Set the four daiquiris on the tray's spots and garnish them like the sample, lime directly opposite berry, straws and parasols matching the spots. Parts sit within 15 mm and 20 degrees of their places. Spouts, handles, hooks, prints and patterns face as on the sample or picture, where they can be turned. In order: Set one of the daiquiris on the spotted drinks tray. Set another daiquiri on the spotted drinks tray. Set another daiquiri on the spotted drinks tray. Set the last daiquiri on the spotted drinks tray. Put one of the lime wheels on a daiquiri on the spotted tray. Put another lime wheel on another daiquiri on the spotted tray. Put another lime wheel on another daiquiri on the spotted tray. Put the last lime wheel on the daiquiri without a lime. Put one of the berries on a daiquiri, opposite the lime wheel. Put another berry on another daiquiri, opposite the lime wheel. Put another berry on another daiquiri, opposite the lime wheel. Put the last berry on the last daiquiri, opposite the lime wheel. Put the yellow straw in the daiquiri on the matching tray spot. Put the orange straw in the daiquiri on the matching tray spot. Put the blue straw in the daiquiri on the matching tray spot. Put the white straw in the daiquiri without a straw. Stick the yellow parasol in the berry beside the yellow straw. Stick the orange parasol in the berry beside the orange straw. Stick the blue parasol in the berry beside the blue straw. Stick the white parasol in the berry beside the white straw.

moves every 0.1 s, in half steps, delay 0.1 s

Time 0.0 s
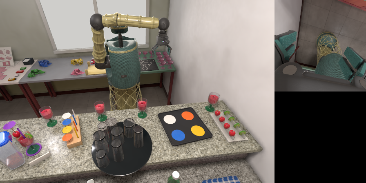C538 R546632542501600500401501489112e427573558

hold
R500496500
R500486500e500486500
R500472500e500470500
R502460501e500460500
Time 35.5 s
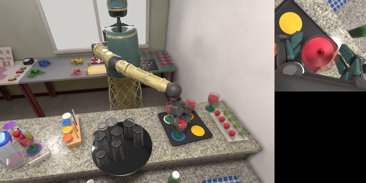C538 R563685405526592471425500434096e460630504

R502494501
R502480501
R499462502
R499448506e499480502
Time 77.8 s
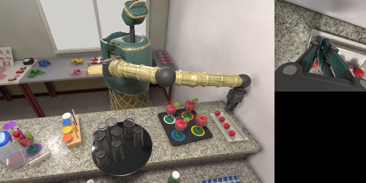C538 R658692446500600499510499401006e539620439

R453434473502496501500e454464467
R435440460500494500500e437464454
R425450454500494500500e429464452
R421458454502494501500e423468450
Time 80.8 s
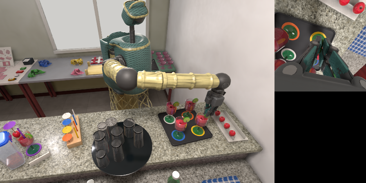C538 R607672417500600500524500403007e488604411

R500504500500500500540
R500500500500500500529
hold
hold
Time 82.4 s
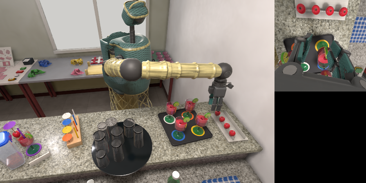C538 R616664425507599492482494402051e493594418

R529516525495536492500e529486522
R529516525494536491500e530486523
R529516525494536491500e530486523
R527518526494536491500e534486525
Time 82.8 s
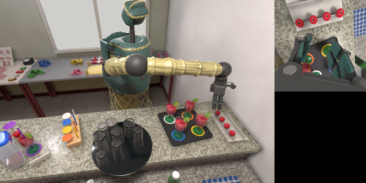C538 R623667430510598485455491411051e500591422

R525520525494536491500e533486527
R525522525495536492500e534490528
R526522523495536492500e538492530
R526524523494536491500e538492530
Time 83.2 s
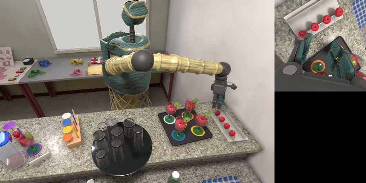C538 R629672436511597478432491427051e507588428

R524524522494536491500e539492531
R522524521494536491500e538494533
R524526522494536491500e540498534
R523530519494536491500e541502532
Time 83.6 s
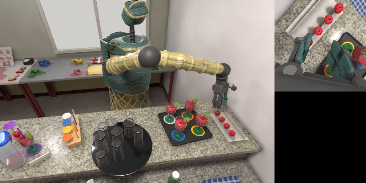C538 R634677440510595471414493449051e516587435

R520532517494536491500
R514534516494536491500
R512534512495534492500
R509536508497526493500e529514518
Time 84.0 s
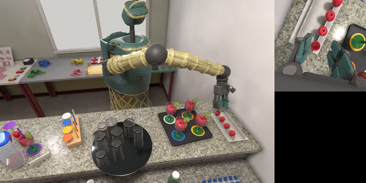C538 R639684444506593464403497475051e525587443

R505534503498518496500e521516508
R501522503e511510505
Re502502501
hold
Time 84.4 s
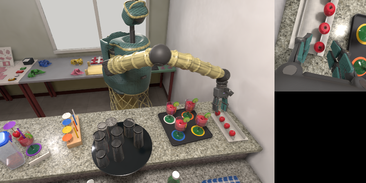C538 R640691445504592462400500490051e530590446

hold
R500510496
R500522493
R499532494
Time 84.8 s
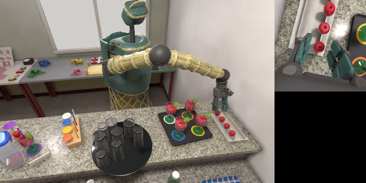C538 R640691445504592461401500490051e530590445

R500536500e509518496
R501532503e509518496
R499524502e507514497
R500512500e503506499
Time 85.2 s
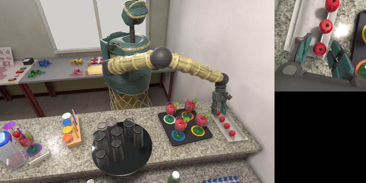C538 R640699444504592462401500490051e532594445

Re502502501
hold
R499500502
R500500500498500499479
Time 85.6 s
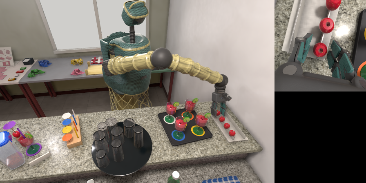C538 R640700444504592462401500490051e532595445

hold
hold
R499500502
R499498502
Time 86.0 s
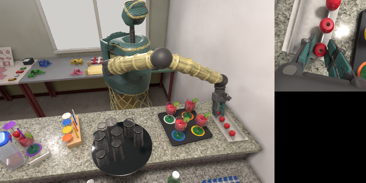C538 R640700444504592461401500490033e532594445

R500486500
R498470499
R491452495e481480493
R480440490500498500500e466472486
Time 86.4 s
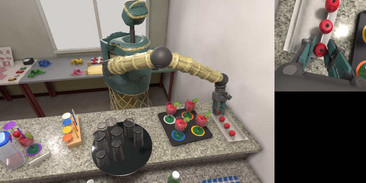C538 R640697444504592461401500490032e531592445

R464432475500496500500e449458480
R446428465500494500500e433450475
R437428461502494501500e423452469
R433434459502494501500e420458470
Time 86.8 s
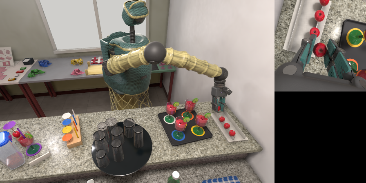C538 R632683439506592461401500487031e520583441

R433438456500494500500e416460472
R430442457499494502500e415466474
R427444455501496503500e413470473
R423450453502496501500e411474473
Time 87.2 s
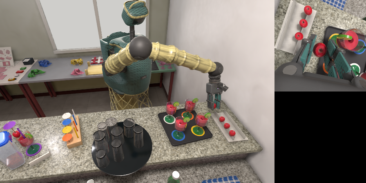C538 R617669430508592461402501482031e502575435

R421462449500494500500e407480471
R421474449500494500500e409490472
R427496455499496502500e421500472
R437516461499496502500
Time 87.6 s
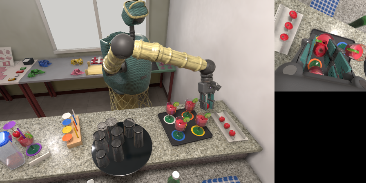C538 R600660420510592462403501478031e481570429

R459526475
R480526487
R495516497
R500506500
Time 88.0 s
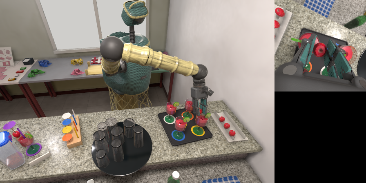C538 R590665414510592462403501476031e471571425

hold
hold
R498510499
R499522497
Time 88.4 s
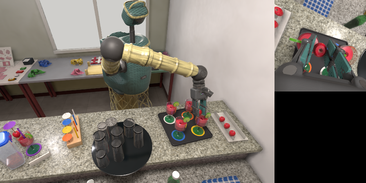C538 R589666413510592462403500476031e472572425

R501528498e505516489
R502524501
R500514500
hold
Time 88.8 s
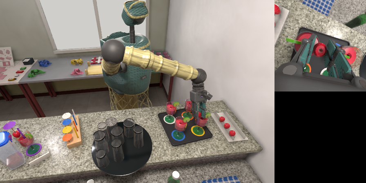C538 R589671413510592462403500476032e473574423

hold
hold
hold
R500500500500500500509
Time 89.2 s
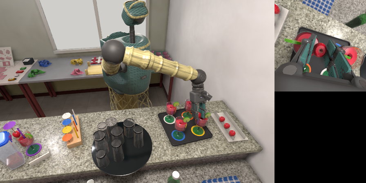C538 R589671413510592462403500476031e473574423

hold
hold
R501500503
R502494501
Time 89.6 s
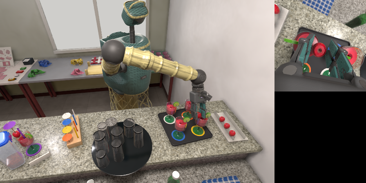C538 R589672413510592462403500476040e473574423

R503484495
R504472490
R506462487
R507460485e490494501
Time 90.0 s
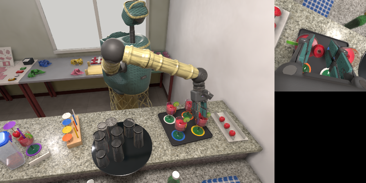C538 R590667411510592462403500476040e472573424

R505466489
R502480492
hold
hold
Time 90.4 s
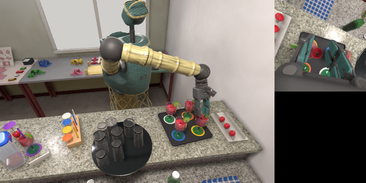C538 R591661409510592462403500476040e471572424

hold
hold
R500500500500500500472
hold
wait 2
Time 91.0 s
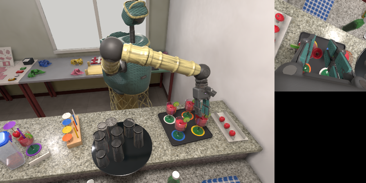C538 R591661409510592462403500476024e471572424

hold
R500508500
R500518500
R500522500
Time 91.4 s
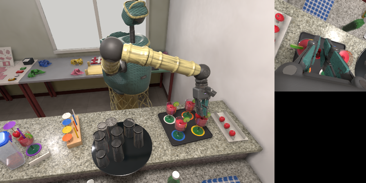C538 R591662409510592462403500476013e471572424

R500520500
R499514502
hold
hold
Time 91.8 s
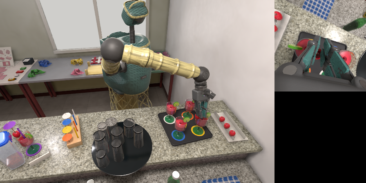C538 R590665409510592462403500476013e472573424

hold
R502486501500500500538e497502498
R508468502
R528462512
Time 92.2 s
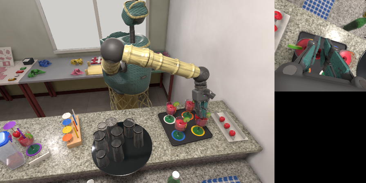C538 R591665409510592462403500476014e472573424

R553470525500502500500
R579492536500506500500e577502524
R594512541500506500500e596516524
R597528541500506500500e604520529
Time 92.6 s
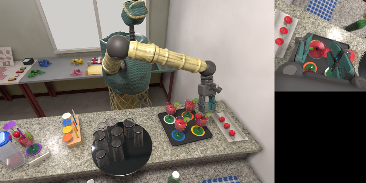C538 R601659414509592462402501478051e481571428

R593534540500506500500e603526530
R588540540500506500500e599532530
R585550541500506500500e594540530
R580564535498506499500e589546527
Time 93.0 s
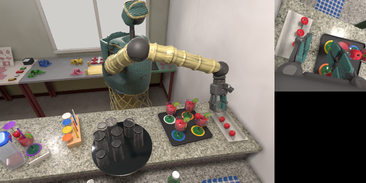C538 R622666422506592462401500483051e504577434

R571574529498506499500e581550524
R557578526501506498500e572550521
R544574520501506498500e556548516
R528556512e537536509
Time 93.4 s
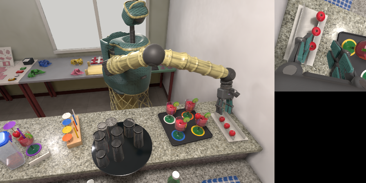C538 R638681429504592462401499488051e523588440

R515540507e521524504
R503520502
hold
hold
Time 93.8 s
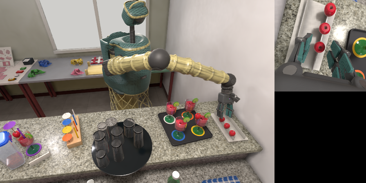C538 R642691431504592462401500489051e528594441

hold
R500510500
R499522497
R499534497
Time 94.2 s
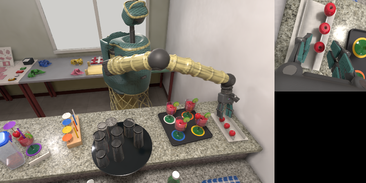C538 R642691431504592462401500489051e528594441

R498538499
R499534502e508520495
R500524500e506516494
R500512500e504508498
